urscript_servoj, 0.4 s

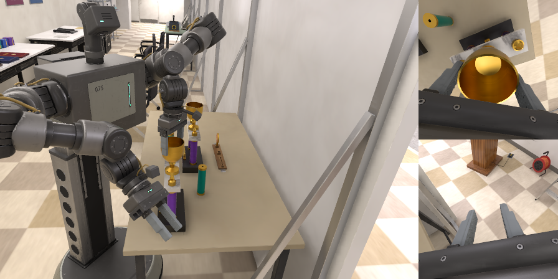R joints 111 43 -120 123 -57 -50 149, 616 -286 268, 82 -4 -57, 11 -97 22, 40. L joints 127 2 -108 116 -59 26 29, 395 13 299, 0 0 -100, 5 -100 0, 83. Torso joints 727. Base. Camera 930 -713 786, -42 79 -45, 86 50 7
servoj([1.9317, 0.7485, -2.0872, 2.1551, -0.9872, -0.8695, 2.6036]) # right
rq_move(161) # right
servoj([2.2143, 0.0275, -1.8766, 2.0301, -1.0247, 0.4510, 0.5125]) # left
rq_move(62) # left
set_torso([0.727])
set_base([0.000, 0.000, 0.0000])

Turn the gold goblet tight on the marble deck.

servoj([1.9303, 0.7469, -2.0875, 2.1546, -0.9872, -0.8711, 2.6044]) # right
servoj([2.2555, 0.0144, -1.9361, 2.0345, -0.9494, 0.4630, -0.4033]) # left
rq_move(86) # left
set_torso([0.728])
set_base([0.000, 0.000, -0.0004])
